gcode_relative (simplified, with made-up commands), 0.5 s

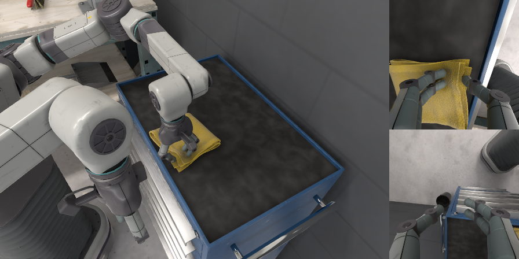R 639 -109 1132, 11 -8 -99, -76 64 -13, 38, tips 0 -28 145, 12 27 147, -12 27 147. L 635 168 988, 6 8 -99, -63 -77 -10, 29, tips 0 23 144, 12 -23 146, -12 -23 146. Camera 789 -273 1605, -17 65 -74, 96 27 3

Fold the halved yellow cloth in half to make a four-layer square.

T1 G91 G1 X0.0 Y0.1 Z0.0 A0.0 B0.0 C0.0 S38.0
T2 G91 G1 X3.5 Y4.9 Z-0.2 A1.5 B-1.3 C0.0 S0.0
T2 M100 (thumb) 0.0 -12.2 -3.6
T2 M100 (index) 0.0 10.1 -2.1
T2 M100 (middle) 0.0 10.1 -3.1
